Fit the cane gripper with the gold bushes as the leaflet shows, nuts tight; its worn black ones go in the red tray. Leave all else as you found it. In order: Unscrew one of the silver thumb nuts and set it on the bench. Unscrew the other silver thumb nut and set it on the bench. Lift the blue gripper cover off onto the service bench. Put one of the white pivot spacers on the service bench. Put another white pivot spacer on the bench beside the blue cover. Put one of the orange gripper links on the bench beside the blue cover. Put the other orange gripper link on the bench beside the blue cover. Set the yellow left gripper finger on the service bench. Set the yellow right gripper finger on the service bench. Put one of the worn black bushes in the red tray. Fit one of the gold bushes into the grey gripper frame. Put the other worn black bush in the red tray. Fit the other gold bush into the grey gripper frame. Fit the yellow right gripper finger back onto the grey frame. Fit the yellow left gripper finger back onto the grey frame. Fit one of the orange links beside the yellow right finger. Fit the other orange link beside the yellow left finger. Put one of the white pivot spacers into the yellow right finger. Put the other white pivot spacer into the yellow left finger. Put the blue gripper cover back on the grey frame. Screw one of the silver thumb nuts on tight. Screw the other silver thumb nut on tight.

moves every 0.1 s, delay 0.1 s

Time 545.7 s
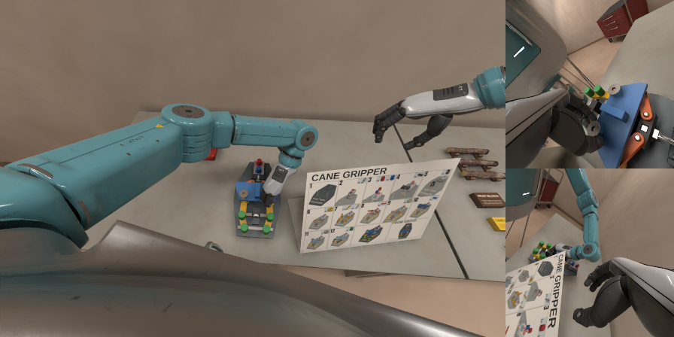C557 R579584319500600500411500545043t515517624i524576625m507576625e627547245 L514644313500600500546500589026t514475624i523434625m505434626e468573314 E516557

L500495500500451500500t501502500i500497500m500498500
L500496501500446500500t501503500m500497500e448506508
L500497500500444500500t500502500m500496500e444506504
L500498500500444500500i500498500
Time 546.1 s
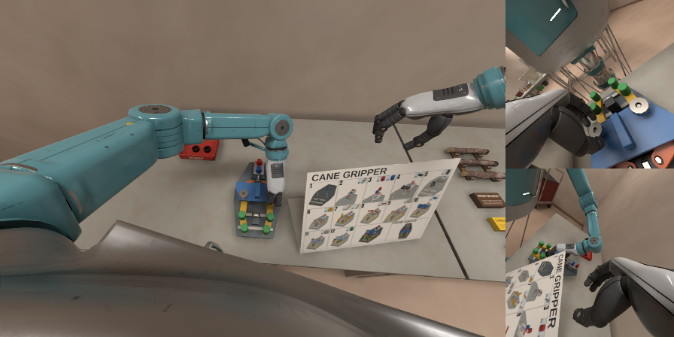C557 R579584319500600500411500545043t515517624i524576625m507576625e627546245 L514642313499600500478499597031t515477624i523431625m505431625e452574317 E516557

L500499500500444499500m501498500
L500500500500446499500e452501494
L500500500500448499500m501499500
L500500499500449499500e465518481
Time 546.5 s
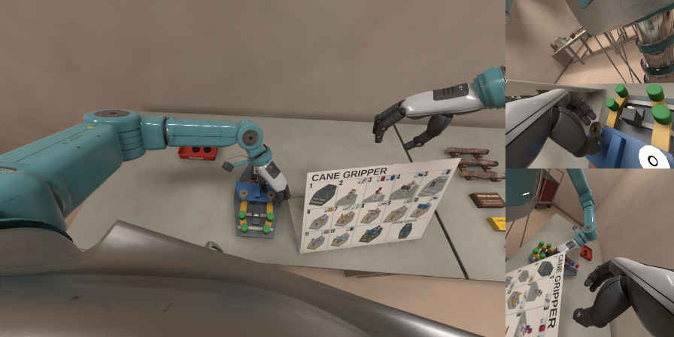C557 R579584319500600500411500545043t515517624i524576625m507576625e627546245 L514642313498600500415498552034t515478624i523429625m506429625e431576316 E516557

L501500498500450498500e472541465
L500500499501448499500e483547459
L500499501501445500500
L501499501501443500500
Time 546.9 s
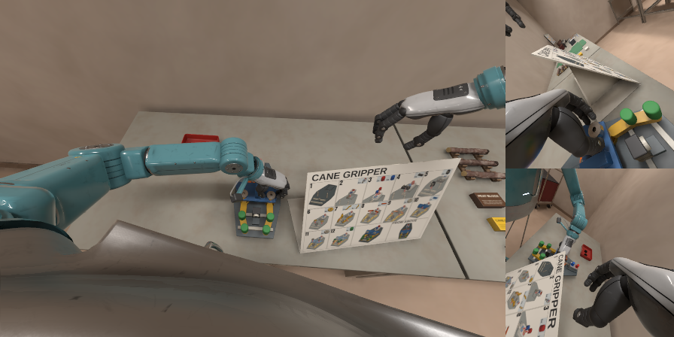C557 R579584319500600500411500545043t515517624i524576625m507576625e627546245 L514642313499600499400499491034t515478624i523429625m506428625e420589304 E516557

L501500501502443499500i500499500
L501502501502445500500
L501504501502446500500
L500505500501453500500
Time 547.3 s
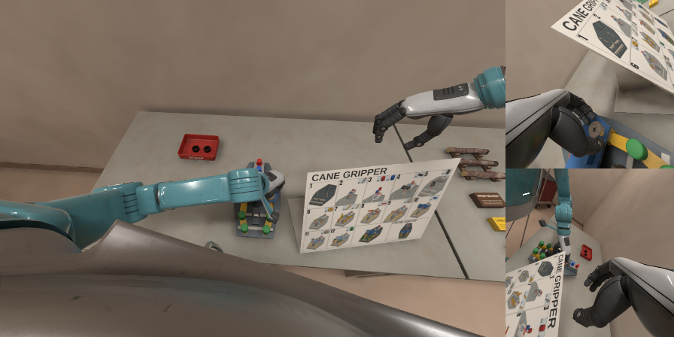C557 R579584319500600500411500545043t515517624i524576625m507576625e627546245 L514643313500600499446499416035t515478624i523428625m506428625e426604290 E516557

L500504499501463501500
L500502500501476501500
hold
hold
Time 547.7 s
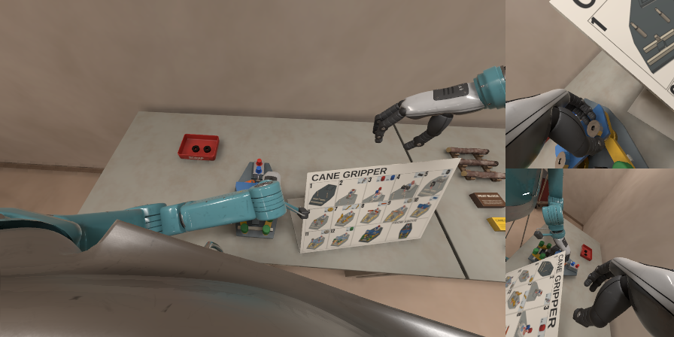C557 R579584319500600500411500545043t515517624i524576625m507576625e627546245 L514644313500600499490499401035t515478624i523428625m506428625e440611279 E516557

hold
Lt500497500i500502500m500504500
Lt500495500i500504500m500505500
Lm500505500
Lt500496500i500504500m500506500
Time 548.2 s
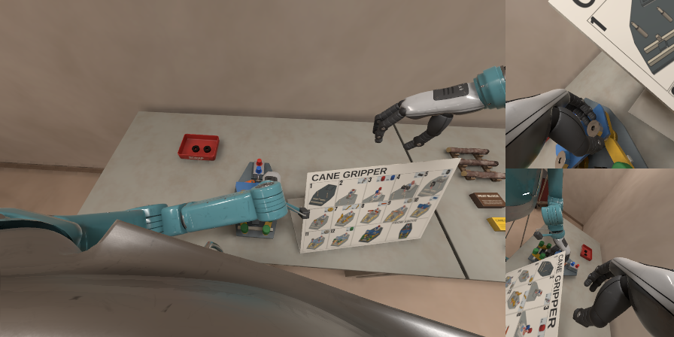C557 R579584319500600500411500545043t515517624i524576625m507576625e627546245 L514644313500600500490500401030t515476624i523430625m506431626e440611279 E516557

Lt500501500i500504500m500505500
Lm500500499
Lt500498500i500499500m500502499
Lt501489498i500502499m500505498
Lt502483496i499506498m499509497
Lt501486496
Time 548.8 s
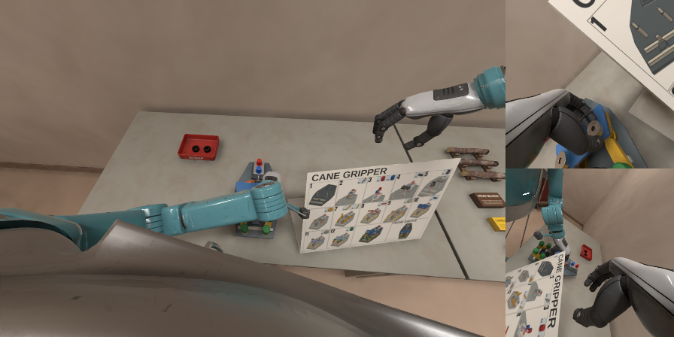C557 R579584319500600500411500545043t515517624i524576625m507576625e627546245 L514644313500600500490500401024t515473624i524433625m507435625e440611279 E516557

L500500500500502500500e497498505
L500500500500513500500m500508497
L500500500500527500500
L500500500500540500500
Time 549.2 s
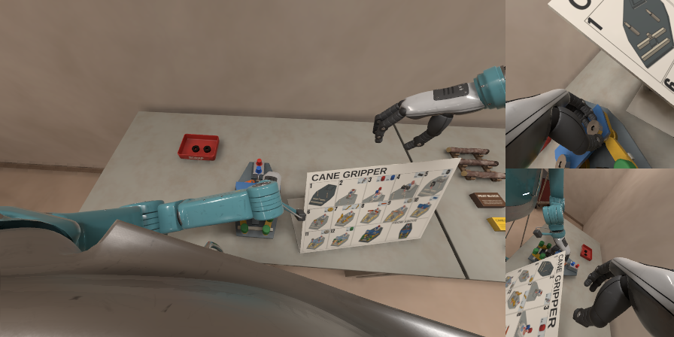C557 R579584319500600500411500545043t515517624i524576625m507576625e627546245 L514644313500600500477500403023t515472624i523434625m506435625e438610281 E516557

L500500500500549500500e461476530
L501500500499554500500t500485496i499507499m500509497
L500500500499556500500t500484495
L500500499499556499500t500482495i499508498m500510496
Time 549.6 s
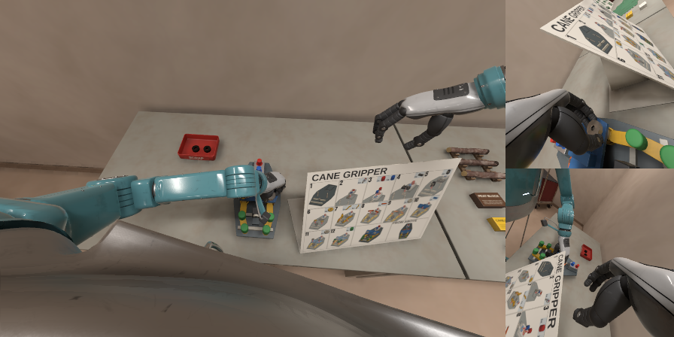C557 R579584318500600500411500545043t515517624i524576625m507576625e627546245 L515644313499600500419499442023t515472624i523434625m506436625e424601292 E516557

L500501499498555499500
L500500499498552500500m500511496
L499500500499549500500e518471528
L499500500500550500500
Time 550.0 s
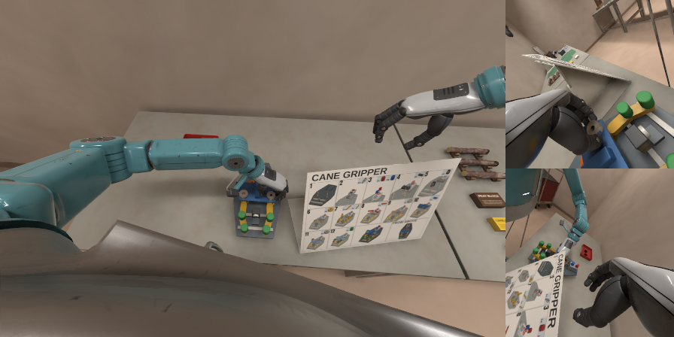C557 R579584318500600500411500545043t515517624i524576625m507576625e627546245 L514644313499600500401499516022t515472624i523434625m506436625e421586307 E516557

L499500500500552500500
L500500499499554500500
L500500499499556500500
L500500499500556500500
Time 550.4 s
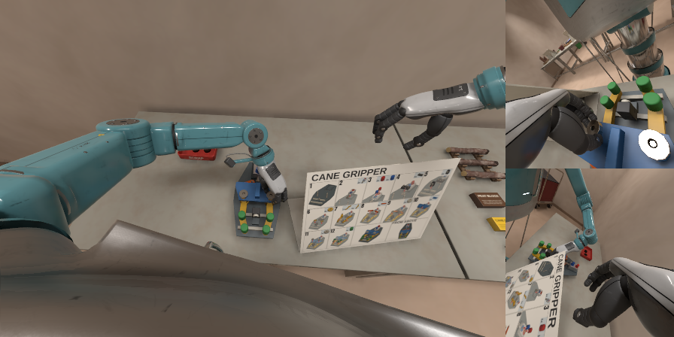C557 R579584319500600500411500545043t515517624i524576625m507576625e627546245 L514645313500600500432500573022t515472624i523434625m506435625e434580314 E516557

L499500499500556500500
L499500499500555501500e554486499
L499500499501553501500
L499500500501546500500e538487495
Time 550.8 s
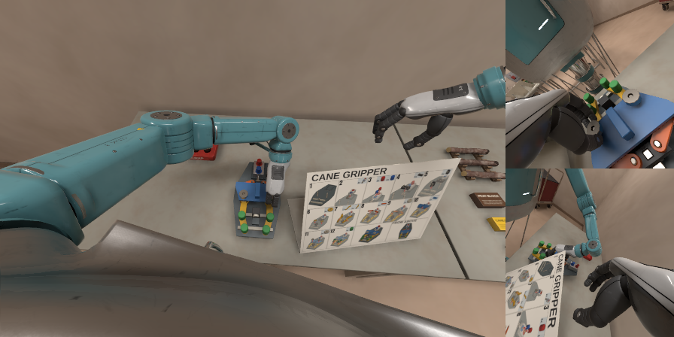C557 R579584319500600500411500545043t515517624i524576625m507576625e627546245 L514644313500600500515500599022t514472624i523435625m506436625e457577315 E516557

L499500500500536500500
L499500500500522501500
hold
hold
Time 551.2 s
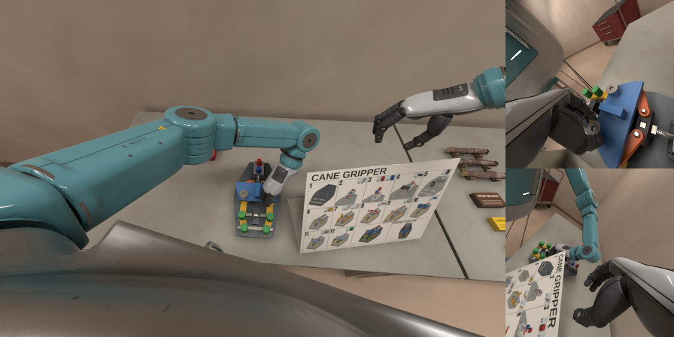C557 R579584319500600500411500545043t515517624i524576625m507576625e627547245 L514645313500600499555501583022t514473624i523435625m506436625e469573313 E516557

L499500500501498500500t501483495i499506498m500509496
L499500500501495500500t500492498i500503499m500504498
L499499500500485500500t500501500i500499500m500499500
L499497500500473499500
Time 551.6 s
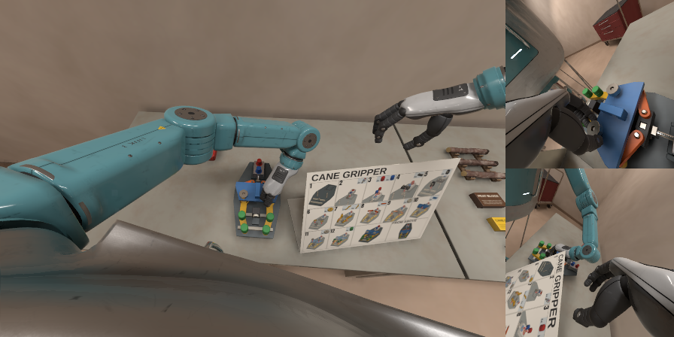C557 R579584319500600500411500545043t515517624i524576625m507576625e627547245 L514645313499600500552500585023t514474624i524435625m506436625e469573313 E516557

L500495500500461499500t501501500i500498500m500499500
L500494500500451500500t501501500i500497500m500498500e456505510
L500495501500446500500t501503500i500496500m500496500e448505508
L500497501500444500500t501504500m500494500e444507503
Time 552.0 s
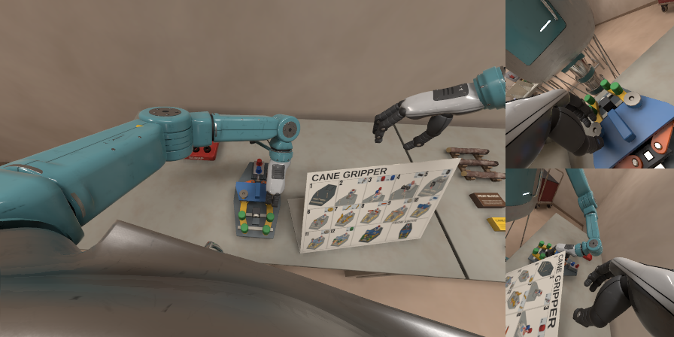C557 R579584319500600500411500545043t515517624i524576625m507576625e627547245 L514643313499600500506500600028t514476624i523432625m506434626e457575316 E516557

L500499500500443499500t501502500
L500499500500444499500i500499501
L500499500500446499500i500499501
L501499500500447499500
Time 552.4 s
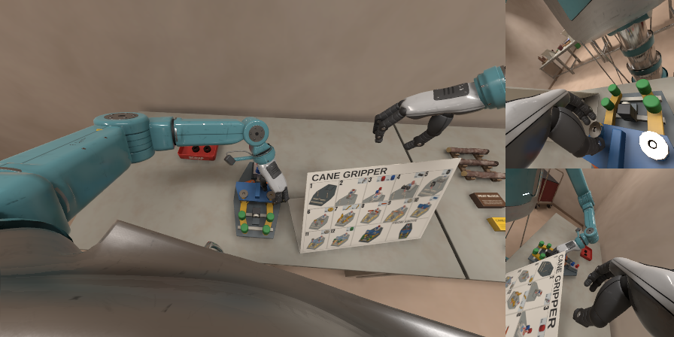C557 R579584319500600500411500545043t515517624i524576625m507576625e627546245 L514642313498600501425498567035t515478624i523429625m506428626e435578316 E516557

L501499498500448498500e466519479
L501499498500448498500e474538465
L500500499500446499500
L500499501501444499500e497539462
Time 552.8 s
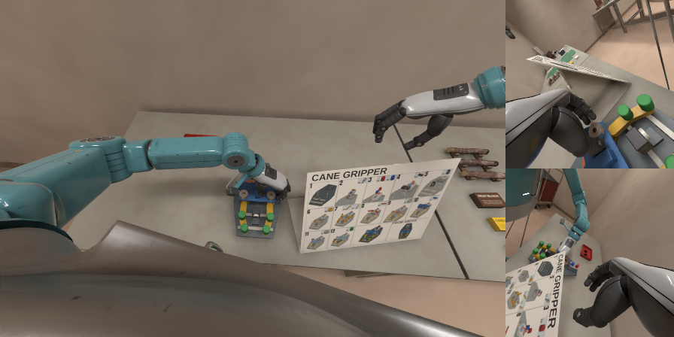C557 R579584319500600500411500545043t515517624i524576625m507576625e627546245 L514642313498600499400498497035t515478624i523429626m506428626e421586307 E516557

L501499502502444499500
L501500501501444499500
L501502501501444499500
L501504501501446500500
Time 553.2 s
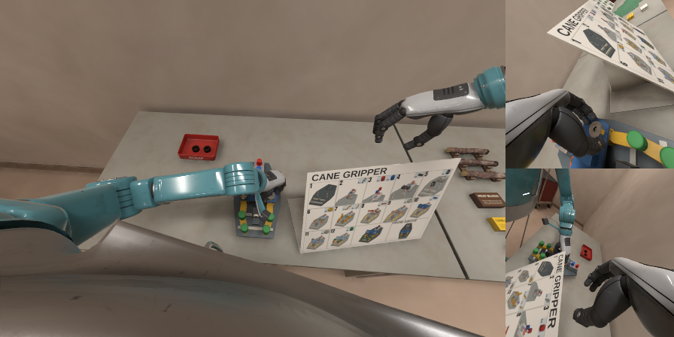C557 R579584319500600500411500545043t515517624i524576625m507576625e627546245 L514643313500600499432499426035t515478624i523429626m506428626e423602292 E516557

L500504500501454501500e539520473
L500504499501464501500e531510485
L500502500501478500500e519504495
L500501500501491500500
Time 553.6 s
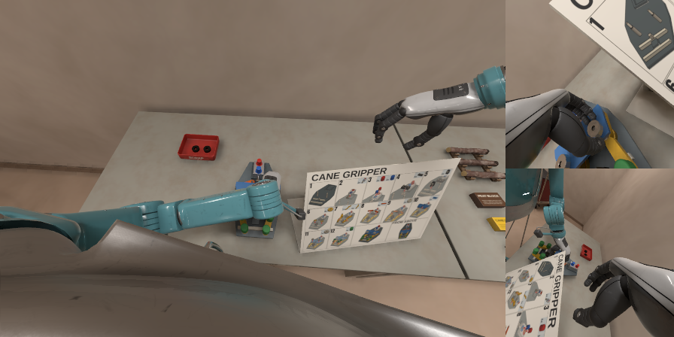C557 R579584319500600500411500545043t515517624i524576625m507576625e627546245 L514644313500600499486499401035t515478624i523429626m506428626e438610281 E516557

hold
hold
hold
Lt500496500i500505500m500505500
Lt500495500i500506500m500506500
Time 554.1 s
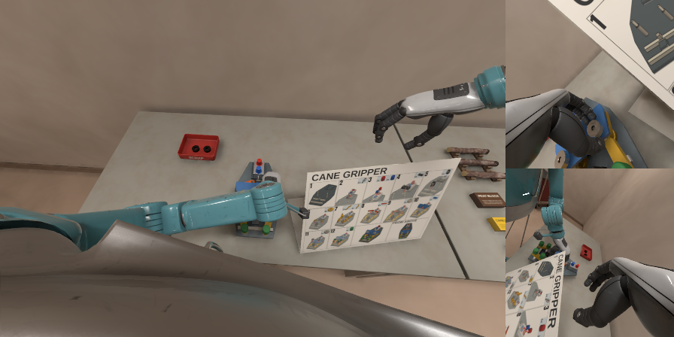C557 R579584318500600500411500545043t515517624i524576625m507576625e627546245 L514644313500600500490500400035t515478624i523429626m506428626e440611280 E516557

Lt500495500i500506500m500506500
Lt500496500i500507500m500506500
Lt500501500i500501500m500506500
Lt500498499i500504499m500502499
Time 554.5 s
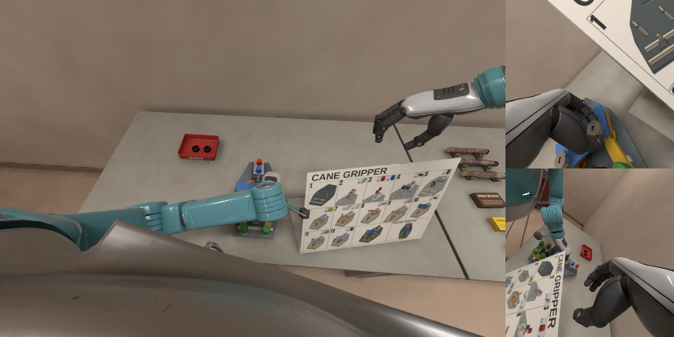C557 R579584318500600500411500545043t515517624i524576625m507576625e627546245 L514644313500600500490500400025t515475625i524434627m506435626e440611280 E516557

Lt501490498i499507498m500504498
Lt501482495i499510497m500506496
L500500499500503500500t501482495i499510497m500507497
L500500500500515500500m500507497
L500499500500528500500i498511497m500508497
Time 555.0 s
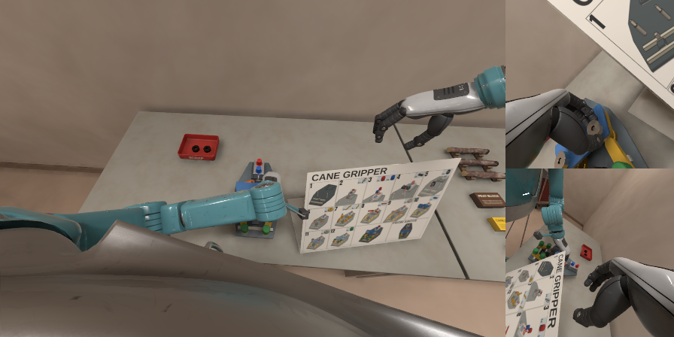C557 R579584318500600500411500545043t515517624i524576625m507576625e627546245 L514644313500600500489500401022t515473624i524435626m506436625e440611280 E516557

L500499500500541500500t502483495e464482524
L500500500500550500500t502482495
L500500500499555500500t502481494i498512496m500509496
L500500499499556500500
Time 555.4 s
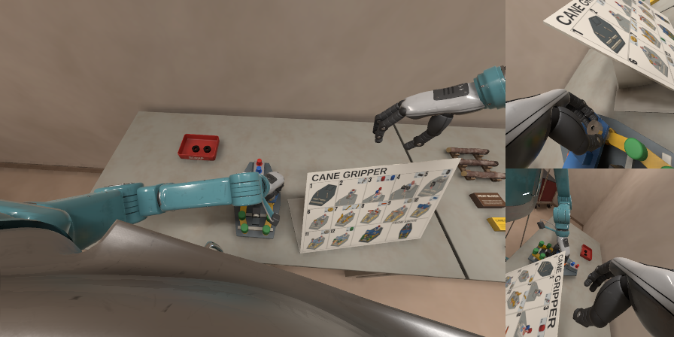C557 R579584319500600500411500545043t515517624i524576625m507576625e627546245 L514645313499600500431500428022t515473624i524435626m506436625e427604289 E516557

L500500499499555500500
L499500499499553500500m499509497
L499500499499551500500
L499500500499549500500e517470529
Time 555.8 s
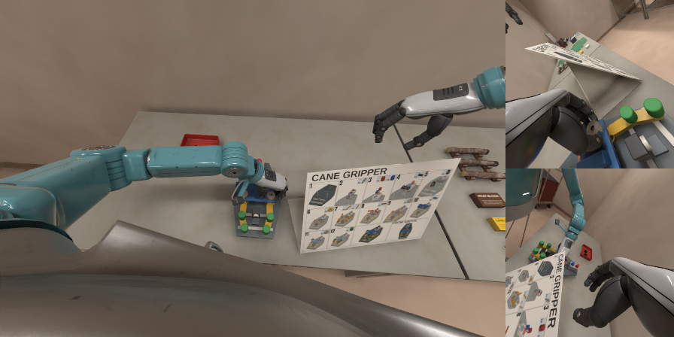C557 R579584318500600500411500545043t515517624i524576625m507576625e627546245 L514645313499600501400499498022t515472624i524435626m506435625e420589304 E516557

L499500500499550500500
L499500500499552500500
L499500500499554500500
L500500500499556500500
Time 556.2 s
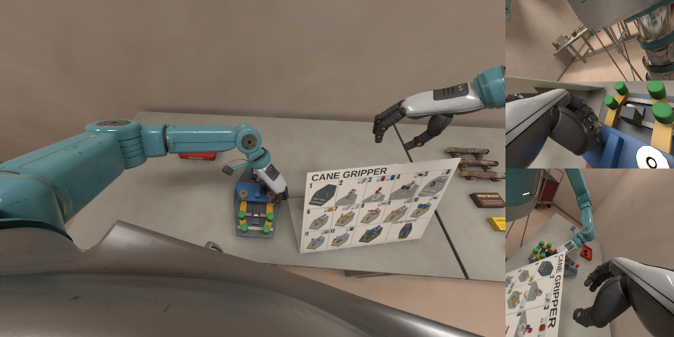C557 R579584319500600500411500545043t515517624i524576625m507576625e627546245 L514645313500600500425499566022t515472624i524435626m506435625e430580313 E516557

L500500500500556500500
L500500500500556500500
L500500499501555500500e554485499
L499499500501553500500t504481495
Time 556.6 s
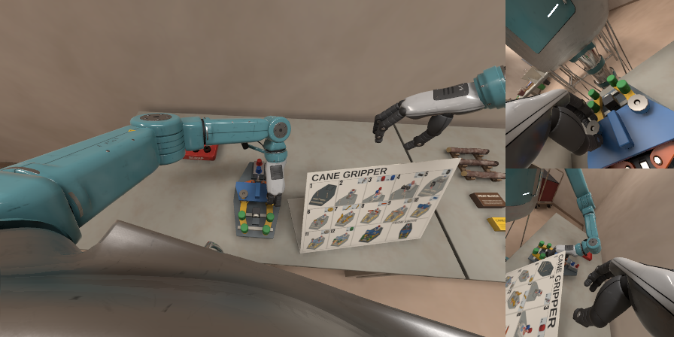C557 R579584319500600500411500545043t515517624i524576625m507576625e627546245 L515645313500600500486500599022t515472624i524435626m506436625e452578315 E516557

L499499500501545501500
L500499500500536501500e528491495
L499499500500522500500
L499499501500509500500
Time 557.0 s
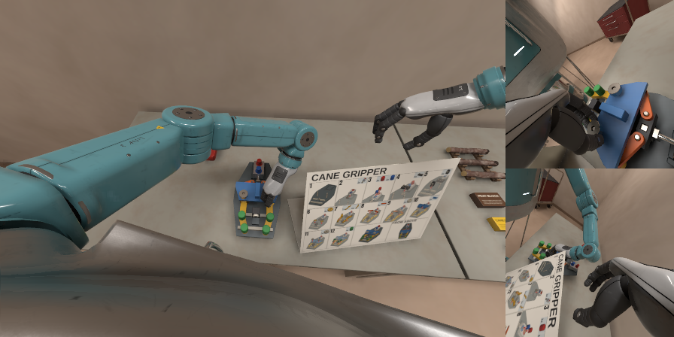C557 R579584319500600500411500545043t515517624i524576625m507576625e627546245 L514645313500600500554500584022t516473624i524435626m506436625e468573313 E516557

hold
hold
hold
L499500500501498500500t501487497i499507498m500505498
L499500500501495500500t500497500i500502500m500501500
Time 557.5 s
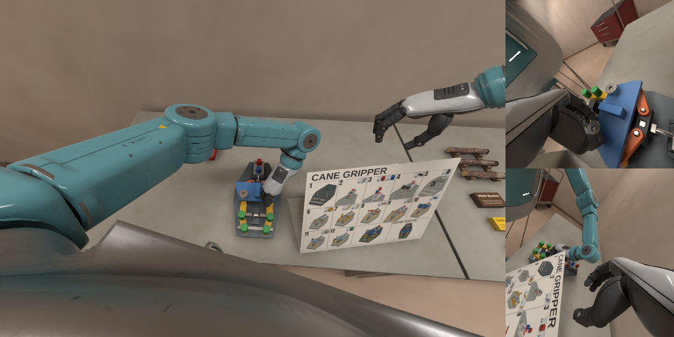C557 R579584318500600500411500545043t515517624i524576625m507576625e627546245 L514644313500600500557500582022t516473624i524435626m506436625e470572313 E516557

L499498501500484500500t500501500i500499500m500499500
L500496501500471500500t501501500i500498500m500499500
L500495500500458500500t501502500i500498500m500498500
L500494500500448500500t501502500i500497500e453505509
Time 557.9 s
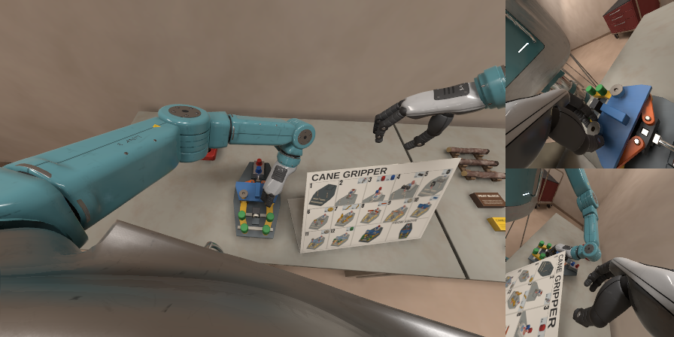C557 R579584318500600500411500545043t515517624i524576625m507576625e627546245 L514644313500600500544500590025t515475625i524434626m506434626e465573314 E516557

L500496500500443499500t500505499i500494499m500494499e445506507
L500498500500442499500t499503499e442507502
L500499500499441499500t499501500i500497500
L500499500499441499500
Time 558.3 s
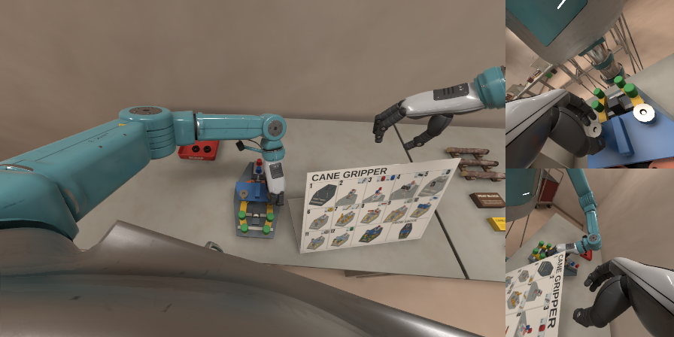C557 R579584319500600500411500545043t515517624i524576625m507576625e627546245 L514642313499600501462498592035t516479624i524429625m506429625e444576317 E516557

L500499500500443499500m501500500
L501499498500446499500e460513483
L501499498500447498500e468533469
L501499499500447498500e478541463
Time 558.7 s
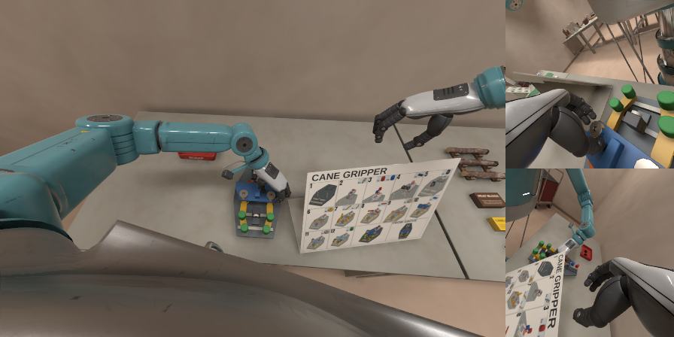C557 R579584319500600500411500545043t515517624i524576625m507576625e627546245 L514642313498600501407498536036t515478624i524428626m507428625e425579313 E516557

L500500501500445499500
L501499501501443499500
L501499501501441499500
L501500500501441499500
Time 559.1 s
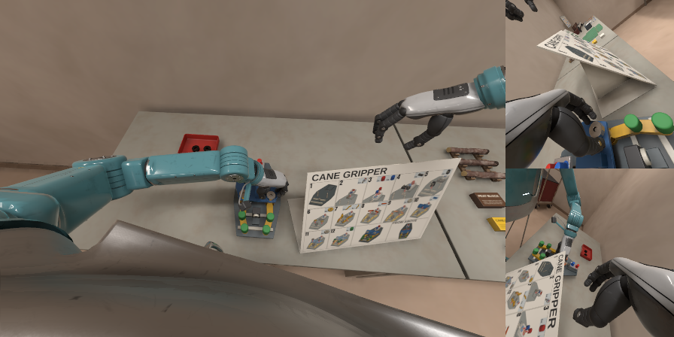C557 R579584318500600500411500545043t515517624i524576625m507576625e627546245 L514642313499600499405498469035t515478624i524428626m507428625e420595298 E516557

L500502500501442500500
L500504500501443501500
L500505500501450501500e544516477
L501504499501461501500e536507487
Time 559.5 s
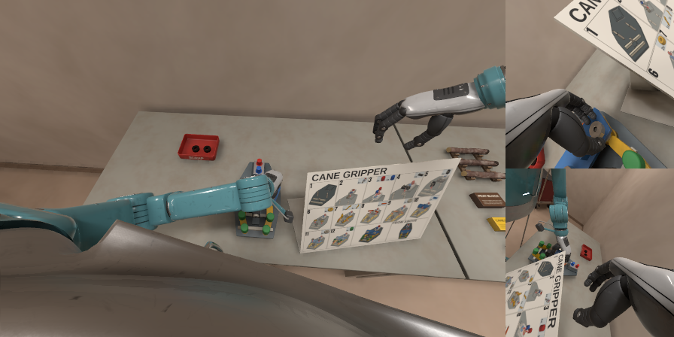C557 R579584319500600500411500545043t515517624i524576625m507576625e627546245 L514643313500600499469499405035t515478624i524428626m507428625e435609283 E516557

L500503500501475501500
L500502499501489500500
hold
hold
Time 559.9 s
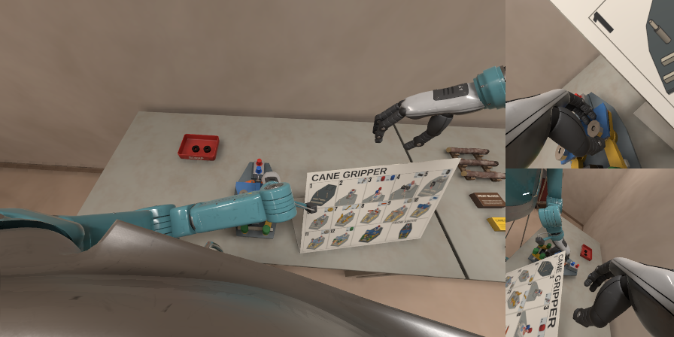C557 R579584319500600500411500545043t515517624i524576625m507576625e627546245 L514645313500600499508499400035t515478624i524428626m507428625e445611278 E516557

hold
Lt500496500i500504500m500503500
Lt500495500i500506500m500505500
Lt500495500i500506500
Lt500495500i500506500m500505500
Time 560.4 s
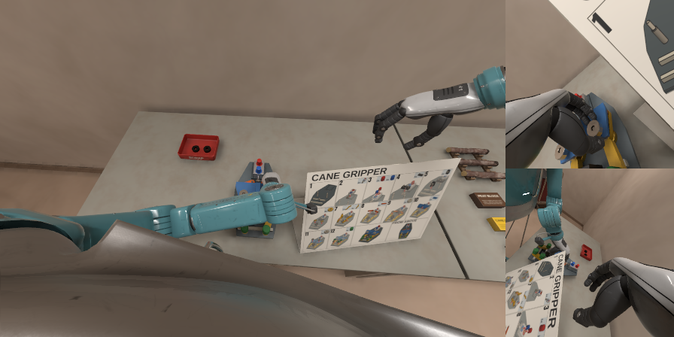C557 R579584319500600500411500545043t515517624i524576625m507576625e627546245 L514645313500600500508500400032t515476624i524430626m507429625e445611278 E516557

Lt499500500i499501500m500505500
Lt500499499i499502499m499500500
L500500500t501489497i499506498m499503498
Lt502479494i499511497m499507497
L500500500500503500500t502474492i498514496m500511496
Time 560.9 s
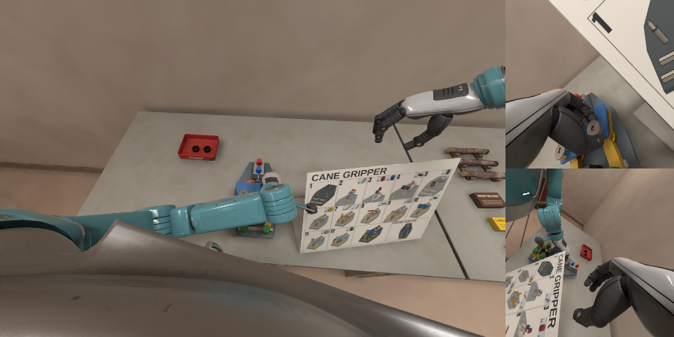C557 R579584319500600500411500545043t515517624i524576625m507576625e627546245 L514645313500600500508500400024t515473624i524434625m506434625e445611278 E516557

L500499501500514500500
L500499501500528500500
L500500501500542500500e461487523
L500500501500551500500
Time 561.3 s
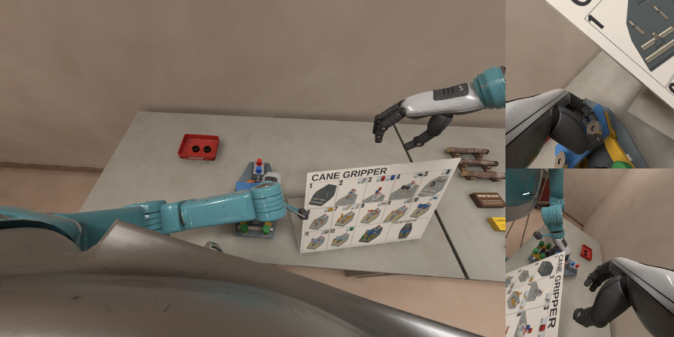C557 R579584319500600500411500545043t515517624i524576625m507576625e627546245 L514645313500600500480500402022t515472624i524435625m506435625e439610281 E516557

L500500500499556500500
L500500500499558500500e463464537
L500500500499559499500
L500500499499558499500
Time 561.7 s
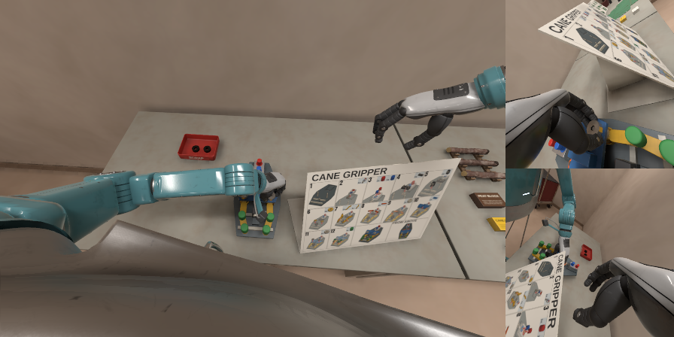C557 R579584319500600500411500545043t515517624i524576625m507576625e627546245 L515645313499600500421499438022t515472624i524435625m506435625e423599294 E516557

L500500500499554499500
L500500500499550500500
L500500500499548500500
L500500500499548500500
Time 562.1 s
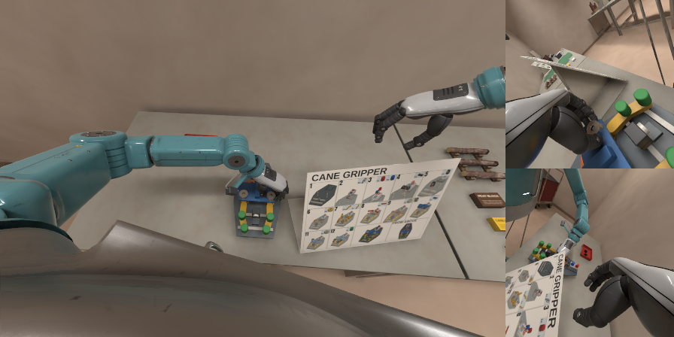C557 R579584319500600500411500545043t515517624i524576625m507576625e627546245 L514645313499600500402499521022t515472624i524435625m506435625e421584309 E516557

L500500500499547500500
L500500499500544499500
L500500499500538499500
L500500499500531500500
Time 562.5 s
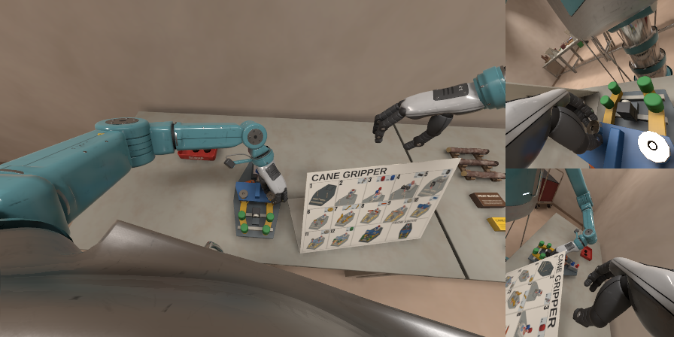C557 R579584319500600500411500545043t515517624i524576625m507576625e627546245 L514645313500600500435500576022t515472624i524435625m506435625e434580314 E516557

L500500499500525500500
L499500499500521500500
L499500500500520501500
L499500500501521501500
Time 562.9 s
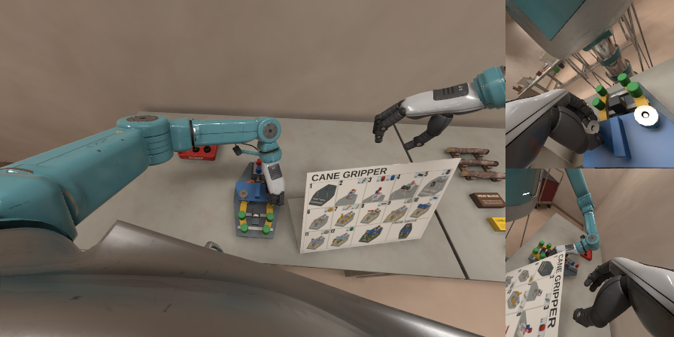C557 R579584319500600500411500545043t515517624i524576625m507576625e627546245 L515645313500600499462501593022t516472624i524435625m506435625e444579315 E516557

L499500499501521500500
L499500499500521500500
L499500500500521500500
L499500500501521501500t497476492m500508497
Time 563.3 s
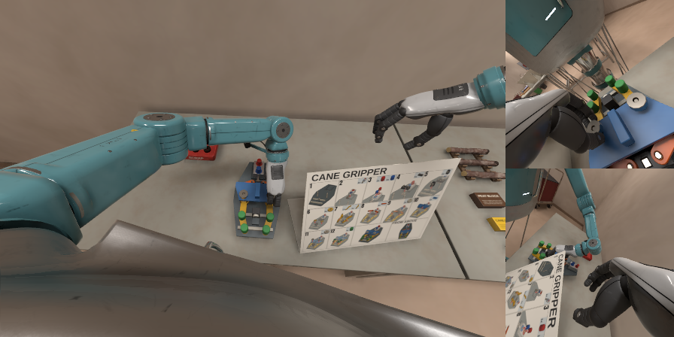C557 R579584319500600500411500545043t515517624i524576625m507576625e627546245 L515645313500600500491500600021t519472624i524435625m506436625e453578315 E516557

L499500500501518501500
L498500500500510500500
L499500500500504500500t494476491
hold
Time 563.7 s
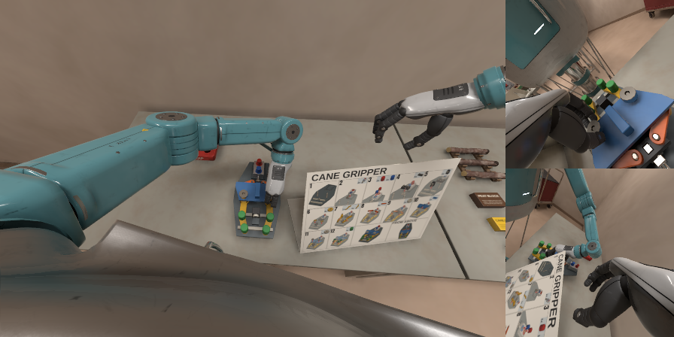C557 R579584319500600500411500545043t515517624i524576625m507576625e627546245 L515645313500600499515501599021t520472624i524435625m506436625e459577314 E516557

L499500500
hold
L499500500501508500500t492477492
L499500500501517500500
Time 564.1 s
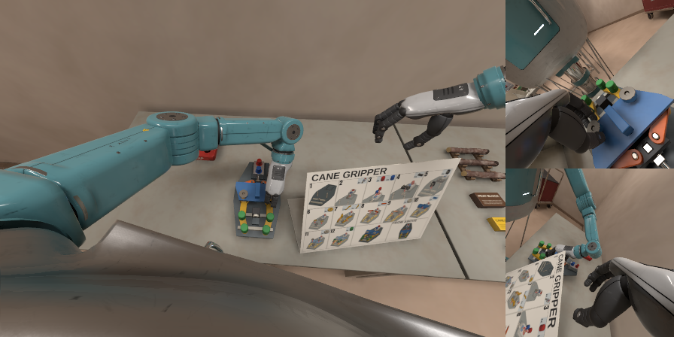C557 R579584319500600500411500545043t515517624i524576625m507576625e627546245 L515645313500600499516501599021t520471624i524435625m506436625e460577314 E516557

L499500500500515500500
L499500500500508500500
Lt490477491
hold
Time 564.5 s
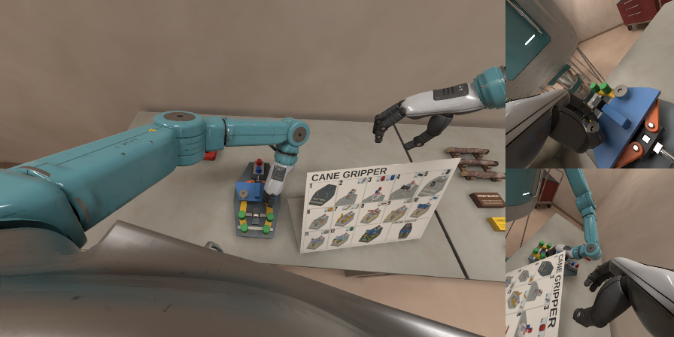C557 R579584319500600500411500545043t515517624i524576625m507576625e627546245 L514645313500600499532501595021t520471624i524436625m506435625e464576313 E516557

hold
L502500499500510500500i499511497m500510496e509495499
L502500499500518500500
L502500499500515500500
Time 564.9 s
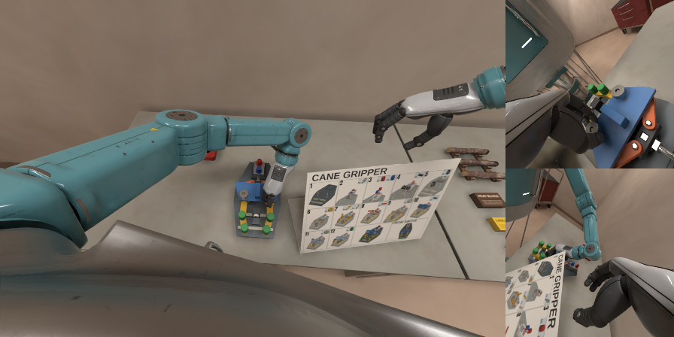C557 R579584319500600500411500545043t515517624i524576625m507576625e628546245 L514645313499600500540501592020t518471624i524437625m506434625e465575313 E516557

Lt490478492i498509497
hold
hold
Lt494489497i499504499m501506498
Lt501500500i501500500m500501500
